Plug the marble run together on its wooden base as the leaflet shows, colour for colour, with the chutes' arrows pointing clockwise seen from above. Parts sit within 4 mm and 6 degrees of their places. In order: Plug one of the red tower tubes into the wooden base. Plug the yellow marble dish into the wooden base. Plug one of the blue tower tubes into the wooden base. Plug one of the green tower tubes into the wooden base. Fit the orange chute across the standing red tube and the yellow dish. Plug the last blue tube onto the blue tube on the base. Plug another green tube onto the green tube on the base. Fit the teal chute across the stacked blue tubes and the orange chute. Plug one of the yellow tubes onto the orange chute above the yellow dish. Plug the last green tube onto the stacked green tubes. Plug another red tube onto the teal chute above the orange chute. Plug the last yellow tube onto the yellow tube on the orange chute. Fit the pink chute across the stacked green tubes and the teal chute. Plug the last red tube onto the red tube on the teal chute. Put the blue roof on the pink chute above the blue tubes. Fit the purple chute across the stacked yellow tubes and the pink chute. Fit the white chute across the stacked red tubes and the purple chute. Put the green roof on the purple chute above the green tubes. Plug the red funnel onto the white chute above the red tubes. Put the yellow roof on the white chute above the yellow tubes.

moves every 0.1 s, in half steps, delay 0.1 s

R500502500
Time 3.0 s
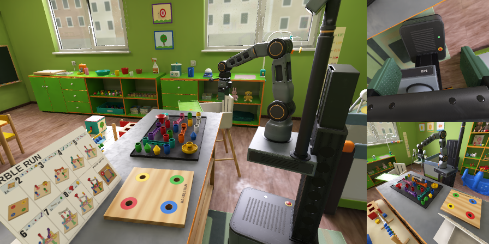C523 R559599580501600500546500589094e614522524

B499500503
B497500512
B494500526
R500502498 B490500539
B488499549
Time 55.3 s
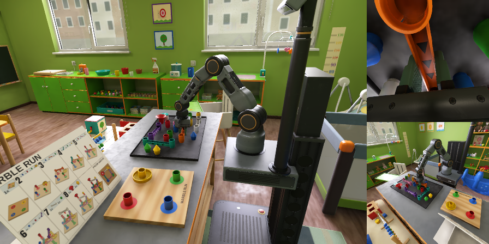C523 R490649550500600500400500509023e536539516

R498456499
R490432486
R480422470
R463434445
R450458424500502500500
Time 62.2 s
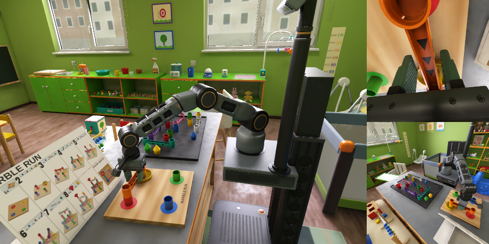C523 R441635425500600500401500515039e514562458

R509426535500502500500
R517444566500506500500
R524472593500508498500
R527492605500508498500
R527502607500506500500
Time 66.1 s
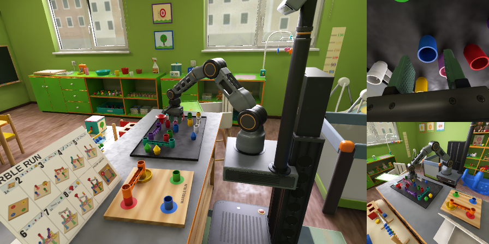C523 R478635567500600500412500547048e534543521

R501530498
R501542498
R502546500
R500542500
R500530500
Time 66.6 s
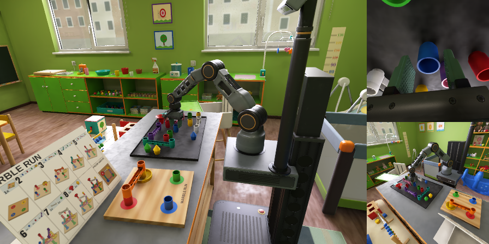C523 R478642567500600500412500547048e532546523

R500514500
hold
R500504500
R500502500500500500460
R500502500500500500460
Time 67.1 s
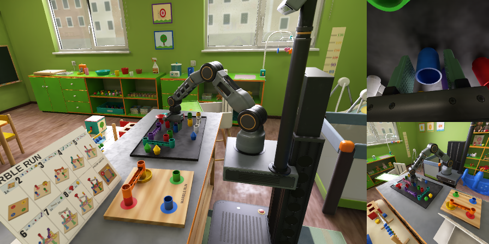C523 R478647567500600500412500547048e531548524

R500502500500500500460
hold
R500502500500500500461
hold
hold
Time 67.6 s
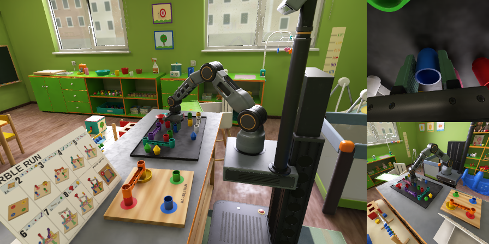C523 R478647567500600500412500547033e531548524

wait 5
R500482500
R500458498
R500434484
R499422465500502500500
R498436436500504500500
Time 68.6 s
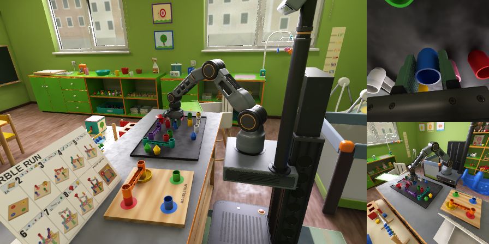C523 R478638565500600500412500547033e533544521

R500460409498504499500
R500478395498504499500
R499488391500506500500
R499496391500506500500
R499500391498504500500
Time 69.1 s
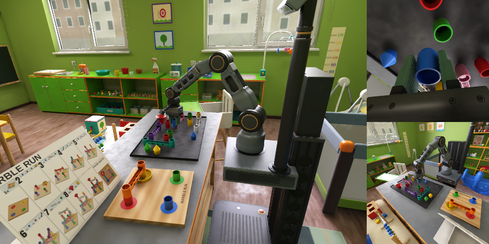C523 R478627541500600501414500551033e540533507

R499502391498504499500
R498502389500506498500
R498502389500506500500
R498502389498504500500
R498502389498504500500
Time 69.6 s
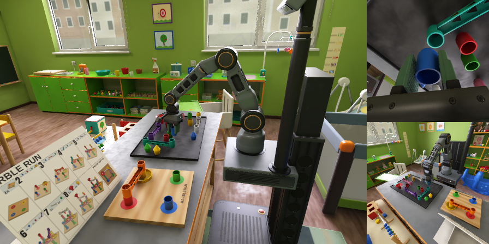C523 R478626511500600501416500555033e544528494

R498502389498506500500
R498502389498506500500
R498504389498504500500
R498504389498504500500
R498502389500506500500
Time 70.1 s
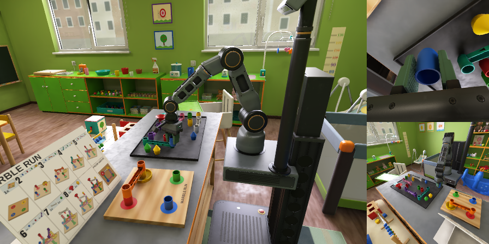C523 R478626481500600500419500558033e546527485

R498502389500506498500
R498504389498504499500
R498504389498504500500
R498502389498504500500
R498502389498504500500
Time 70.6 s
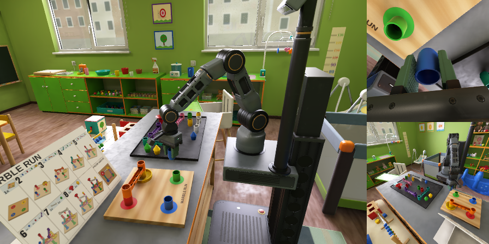C523 R478626454500600500421500562033e543529474

R498504389498506500500
R498504389500506500500
R498506389500504500500
R499508391498504499500
R498510395498504499500
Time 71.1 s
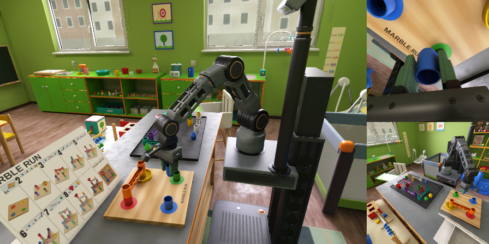C523 R478626421500600501424499566033e539535461

R498514410498504500500
R498518428500504500500
R501520454
R500522475
R499514490
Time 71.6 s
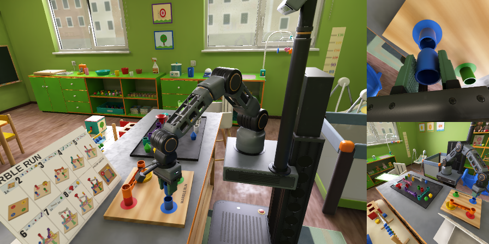C523 R478629400500600501427500568033e535544449

hold
hold
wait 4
R499502502
hold
hold
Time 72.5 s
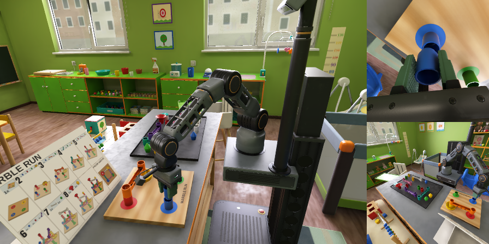C523 R478631398500600500427500568033e534545448

hold
R497504503
R493506506
R493508506
R499512502
R500516500
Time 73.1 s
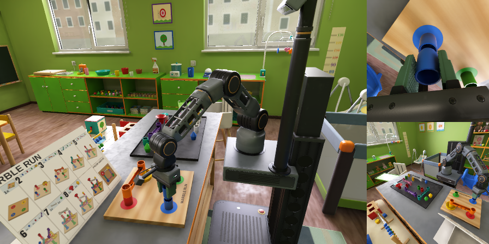C523 R477632399500600500427500568033e533546449

R500518500
R500518500
R500518502
hold
R500504500
